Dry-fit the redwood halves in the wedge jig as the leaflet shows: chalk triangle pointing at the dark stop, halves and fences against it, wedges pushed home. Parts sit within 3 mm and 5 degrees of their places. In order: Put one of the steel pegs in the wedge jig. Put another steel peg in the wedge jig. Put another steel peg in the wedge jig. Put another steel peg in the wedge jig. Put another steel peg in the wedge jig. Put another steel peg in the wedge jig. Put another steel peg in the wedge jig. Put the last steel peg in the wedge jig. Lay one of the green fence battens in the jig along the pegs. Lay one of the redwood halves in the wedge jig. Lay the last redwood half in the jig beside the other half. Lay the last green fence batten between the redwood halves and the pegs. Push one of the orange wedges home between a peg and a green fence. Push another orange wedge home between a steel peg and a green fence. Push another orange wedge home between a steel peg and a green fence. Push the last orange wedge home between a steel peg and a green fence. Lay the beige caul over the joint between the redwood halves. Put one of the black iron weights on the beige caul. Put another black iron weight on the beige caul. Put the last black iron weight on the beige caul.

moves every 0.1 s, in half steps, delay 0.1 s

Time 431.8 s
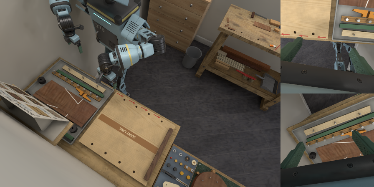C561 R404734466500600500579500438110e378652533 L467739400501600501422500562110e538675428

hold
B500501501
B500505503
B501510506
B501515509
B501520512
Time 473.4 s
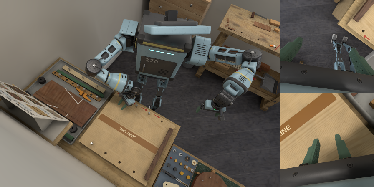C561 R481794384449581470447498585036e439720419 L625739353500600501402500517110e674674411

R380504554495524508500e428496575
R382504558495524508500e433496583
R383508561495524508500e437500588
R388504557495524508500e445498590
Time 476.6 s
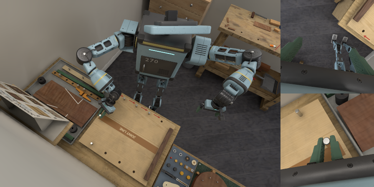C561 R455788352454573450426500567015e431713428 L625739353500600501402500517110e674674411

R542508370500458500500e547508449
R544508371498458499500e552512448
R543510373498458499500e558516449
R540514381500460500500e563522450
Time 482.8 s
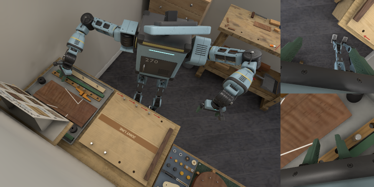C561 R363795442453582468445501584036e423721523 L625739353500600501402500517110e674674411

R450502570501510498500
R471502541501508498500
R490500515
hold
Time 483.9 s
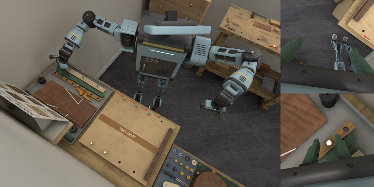C561 R356796452452583472450500587036e424720525 L625739353500600501402500517110e674674411

hold
hold
R500520500
R500542500e493512488
R499548502
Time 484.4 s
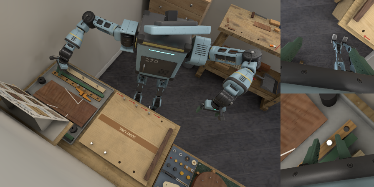C561 R356800452452583472450500587036e424721524 L625739353500600501402500517110e674674411

R499538502500500500464
R502524501
hold
hold
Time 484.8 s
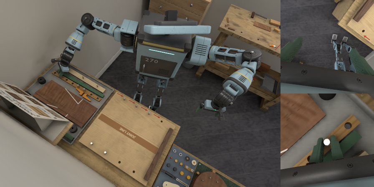C561 R356806452452583472450500587015e422722522 L625739353500600501402500517110e674674411

R500494500
R500470500
R502442497500498500500e514492523
R514426483500494500500e511492519
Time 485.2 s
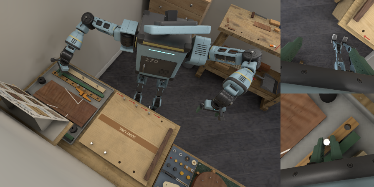C561 R357797451452583471449500586015e424721524 L625739353500600501402500517110e674674411

R528424463500490500500e507490512
R550450432500482500500e496494495
R570482405500474500500e484498473
R578496393500470500500e476500459
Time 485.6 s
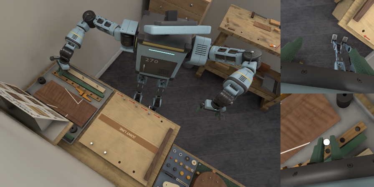C561 R367788438456583465438500579015e423719523 L625739353500600501402500517110e674674411

R579500394500470500500e475502453
R579498394499470502500
R581500395500468500500
R581498395500468500500
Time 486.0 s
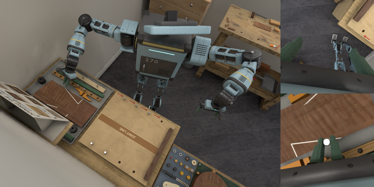C561 R385788415465583456422500562015e417719511 L625739353500600501402500517110e674674411

R583498396500470500500
R587498401498470499500
R591498406498470499500
R596498412500468500500
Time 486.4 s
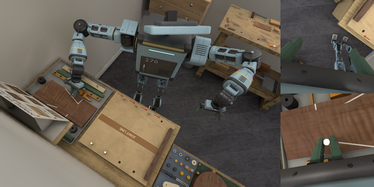C561 R406788390478583448408500540015e413718494 L625739353500600501402500517110e674674411

R603498416500468500500
R608500427500468500500
R613500434500470500500e501494420
R618500442500470500500e505492418
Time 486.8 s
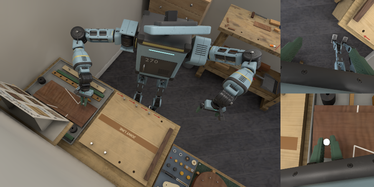C561 R428788376489583445402500520015e412718476 L625739353500600501402500517110e674674411

R622500447500468500500e509496418
R626506459500470500500e513500423
R627500465498470499500
R629502473500470500500
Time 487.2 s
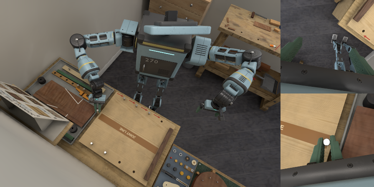C561 R455788366502583444400500496015e415717459 L625739353500600500402500517110e674674412

R629504480500472500500
R630502486498474499500
R631502491501474498500e536502421
R631502496501474498500e544502419
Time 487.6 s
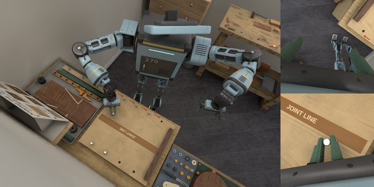C561 R484789363514583445403500476015e422719441 L625739353500600501402500517110e674674411

R630502500500474500500e548506424
R631502503500474500500e556508424
R632506506500474500500e563510424
R630504505500474500500
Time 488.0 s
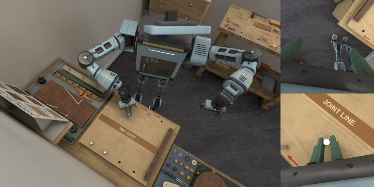C561 R513790363524583450410500457015e434721424 L625740353500600501402500517110e674674411

R630500505498476499500
R632504506500476500500
R629504506500474500500
R630502505500474500500
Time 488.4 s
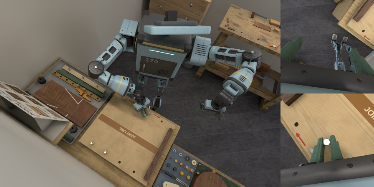C561 R542791365533583455420500440015e453723409 L625739353500600501402500517110e674674411

R623506505499476497500
R595516504499482497500
R562524504500488500500
R529518502
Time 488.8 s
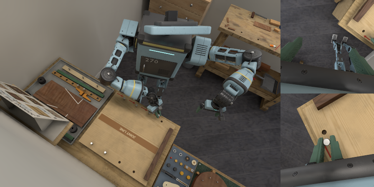C561 R564794366539583460429500430015e469726402 L625739353500600501402500517110e674674411

hold
hold
hold
hold
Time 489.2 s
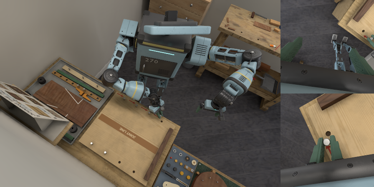C561 R565795366540583460429500429015e470727402 L625739353500600501402500517110e674674411

hold
R515508484
R528518471
R526520474
R515518484
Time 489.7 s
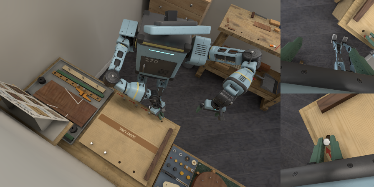C561 R569798361540583461429500429015e476728401 L625739353500600501402500517110e674674411

R506518494
R501520498
R500526500
R500530500
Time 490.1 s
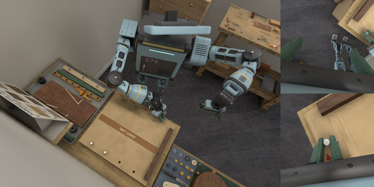C561 R570802360540583460429500429015e477732401 L625739353500600501402500517110e674674411

R500520500
hold
hold
R500502500500500500521
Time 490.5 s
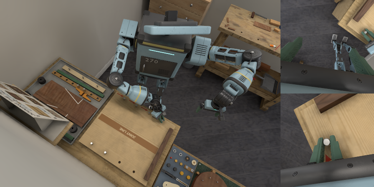C561 R570805360540583460429500429015e478733401 L625739353500600501402500517110e674674411

hold
hold
hold
R500484500
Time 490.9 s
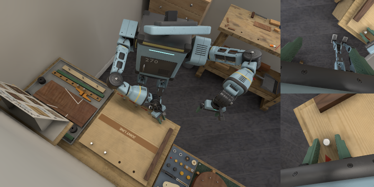C561 R570805360540583460429500429036e478733401 L625739353500600501402500517110e674674411

R500462500
R500440500
R500424500
R500424500
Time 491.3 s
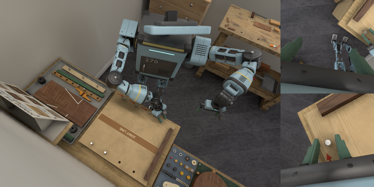C561 R570796360540583460429500429036e476726400 L625739353500600501402500517110e674674411

R500438500
R500458500
R500482500
hold
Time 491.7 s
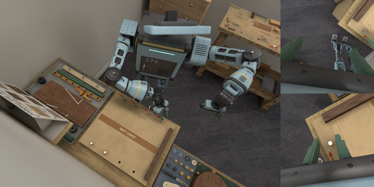C561 R570784360540583460429500429036e475719400 L625739353500600501402500517110e674674411

hold
B500499498
B500498492
B500496483
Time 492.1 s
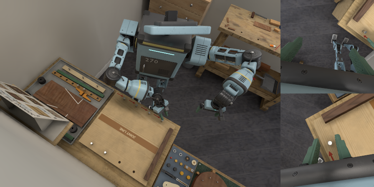C561 R568784360539583460429500430036e474720401 L624739352500600501402500518110e673674410

B499493474
B499490466
B499489458
B499487451
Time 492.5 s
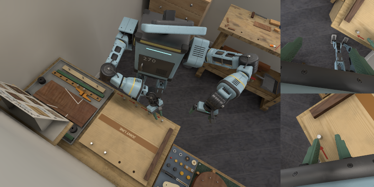C561 R550784361534583455421500439036e464720411 L604739346500600501405500530110e663674400

B498485444
B498484438
B497482433
B497481429
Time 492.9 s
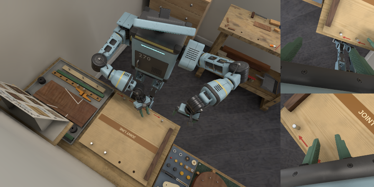C561 R526784366526583450412500453036e447720432 L577739342500600501411500546110e641674384

B497480425
B497480422
B497479420
B497479419
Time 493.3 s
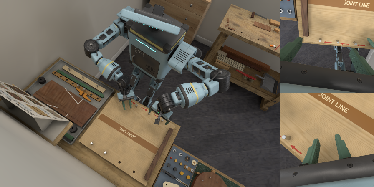C561 R494784379514583446403500476036e433720462 L538739344501600501424500565110e610674370

B497479420
B497479421
B498480423
B498481426
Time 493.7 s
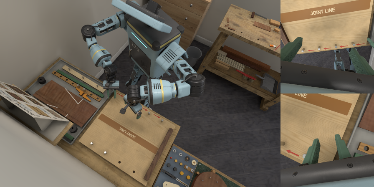C561 R465784401500583444400500500036e426720496 L499739356501600500443500582110e575674363

B498482431
B497483436
B498485442
B498486448
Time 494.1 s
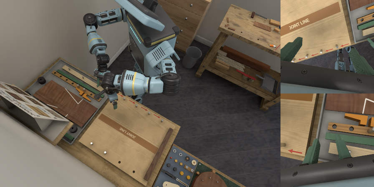C561 R444784426488583445402500522036e426720524 L467739375501600500462500592110e546674364

B499488454
B499490462
B499493471
B500495479
